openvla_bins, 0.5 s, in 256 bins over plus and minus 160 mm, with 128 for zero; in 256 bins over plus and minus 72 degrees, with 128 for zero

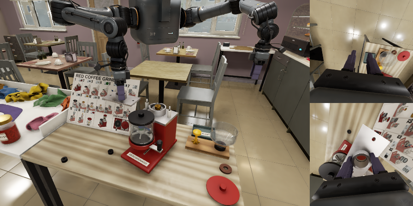R -158 -38 766, -1 89 46, -26 -45 86, 51. L 509 -141 841, -1 88 47, -30 45 -84, 34. Base. Camera 1344, 1 -88 -47

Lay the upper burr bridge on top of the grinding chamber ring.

215 116 114 128 137 133 109 128 128 128 128 128 128 91 128 128 128
